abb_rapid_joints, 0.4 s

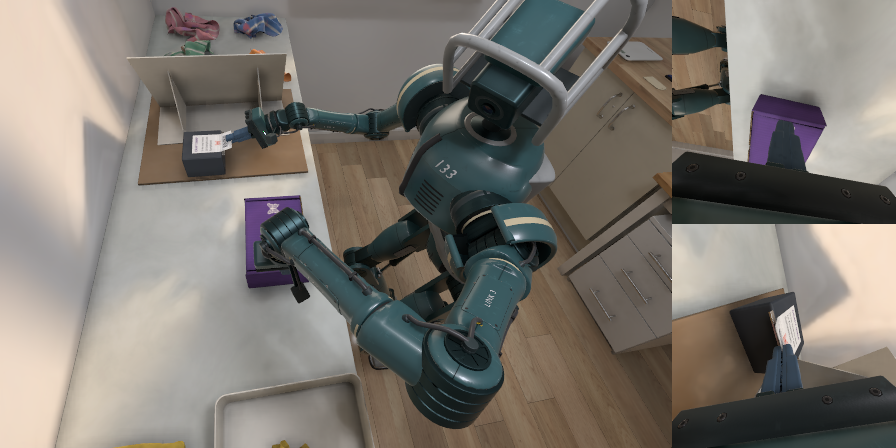R joints 10 38 -6 112 -159 46 -70, 576 -325 97, 93 5 -36, 36 3 93, 0. L joints 121 44 -119 109 116 -67 -33, 430 149 160, 0 -21 -98, 100 3 -1, 0. Torso joints 355. Base. Camera 432 497 815, -15 -57 -81, -99 12 10
T_ROB_R: MoveAbsJ [9.6,37.9,-6.2,111.6,-158.8,46.1,-69.6], vmax, fine, tool0;
T_ROB_R: g_MoveTo 0.0;
T_ROB_L: MoveAbsJ [121.3,43.7,-119.5,109.2,116.2,-66.7,-32.7], vmax, fine, tool0;
T_ROB_L: g_MoveTo 0.0;
Set_torso [355.3];
Set_base [0.0,0.0,0.0];

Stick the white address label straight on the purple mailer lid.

T_ROB_R: MoveAbsJ [23.4,41.3,-9.9,111.4,-150.3,63.1,-69.6], vmax, fine, tool0;
T_ROB_L: MoveAbsJ [121.3,43.7,-119.5,109.1,116.2,-66.8,-32.7], vmax, fine, tool0;
T_ROB_L: g_MoveTo 1.3;
